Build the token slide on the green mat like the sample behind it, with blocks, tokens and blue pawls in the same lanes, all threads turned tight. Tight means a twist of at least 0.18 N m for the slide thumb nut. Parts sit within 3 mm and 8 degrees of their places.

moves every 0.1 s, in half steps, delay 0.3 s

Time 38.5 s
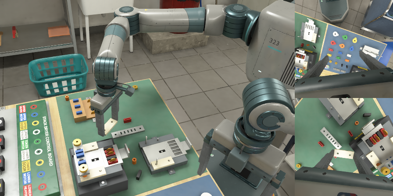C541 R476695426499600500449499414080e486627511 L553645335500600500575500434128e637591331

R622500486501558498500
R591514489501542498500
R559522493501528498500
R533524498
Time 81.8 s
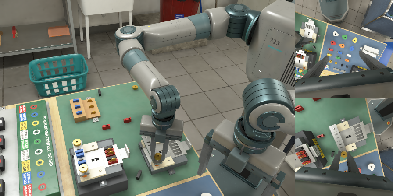C541 R519696394500600500599500485024e491630474 L553645335500600500575500434128e637591331

R501506503
R504506501
hold
hold
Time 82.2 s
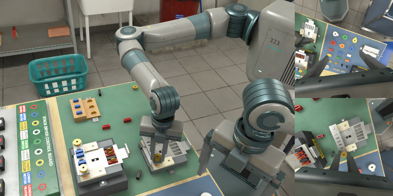C541 R519698394500600500599500485024e491630475 L553645335500600500575500434128e637591331

R502500501500546500500
R502500501500592500500
R504500501500630500500
R504500501500640500500
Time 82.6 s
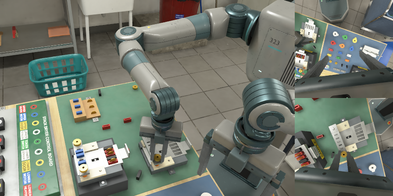C541 R519699394500600500599500485024e491631475 L553645335500600500575500434128e637591331

R504500501500644500500e503506493
R504500501500646500500
R504500501500646500500
R504500501500646500500
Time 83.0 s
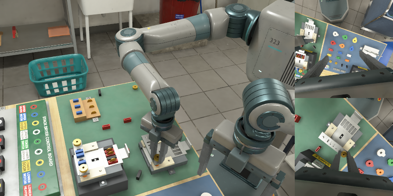C541 R519699394500600500573500432023e491633475 L553645335500600500575500434128e637591331

R504500501500646500500
R504500501500640500500
R504500501500614500500
R504500501500584500500
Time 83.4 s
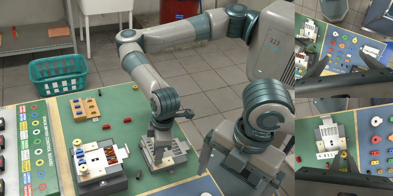C541 R519699394500600500499500400023e491634475 L553645335500600500575500434128e637591331

R504500501500562500500
R504500501500552500500
R504500501500550500500
R504500501500554500500
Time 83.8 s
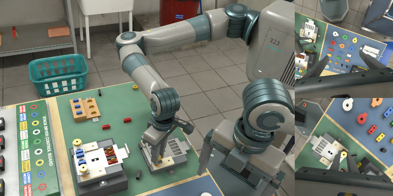C541 R519699394500600500435500424023e492636474 L553645335500600500575500434128e637591331

R504500501498580499500
R504500501498608499500
R504500501500632500500
R502500501500642500500
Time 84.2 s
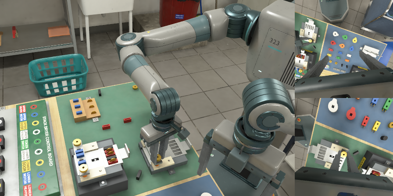C541 R519699394500600500415500447023e492637474 L553645335500600500575500434128e637591331

R502500501500644500500
R502498501500646500500
R502498501500646500500
R502498501500646500500
